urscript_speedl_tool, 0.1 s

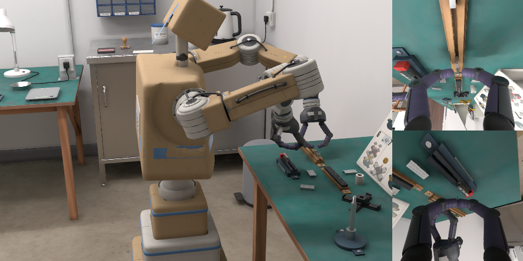R 304 660 1577, 22 91 36, -85 0 52, 0, tips 0 -7 130, 0 6 131. L 410 687 1636, 6 90 -43, 99 1 15, 13, tips 0 15 130, 0 -14 130. Base. Camera 729, -1 35 94, 100 2 0

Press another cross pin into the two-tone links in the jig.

speedl(in_tool([0.011, 0.023, 0.033, 0.00, 0.00, 0.00]), a=5) # right
rq_move(255) # right
set_thumb([0.000, 0.000, 0.000]) # right
set_index([0.000, 0.000, 0.000]) # right
speedl(in_tool([0.004, 0.001, 0.003, 0.00, 0.00, 0.00]), a=5) # left
rq_move(229) # left
set_thumb([0.000, 0.000, 0.000]) # left
set_index([0.000, 0.000, 0.000]) # left
set_base([0.000, 0.000, 0.00])
